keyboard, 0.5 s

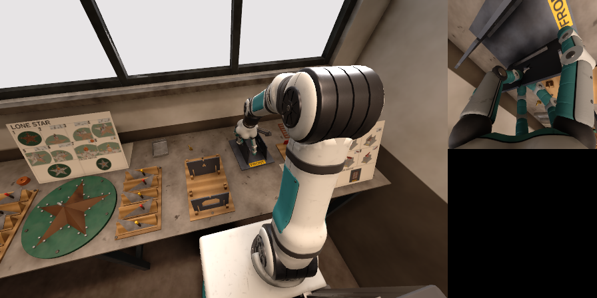R 99 622 597, -8 96 27, -96 0 -29, 8, tips 0 -13 145, 89 -29 145, 7 9 144, -8 9 144, -89 -29 145. Base. Camera 750, 0 76 65, 100 0 0

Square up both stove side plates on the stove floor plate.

> d1 r11 s1 z14 thumb 0 -5 1 index 21 -6 -13 middle 3 4 2 ring -2 5 3 little -21 -7 -13
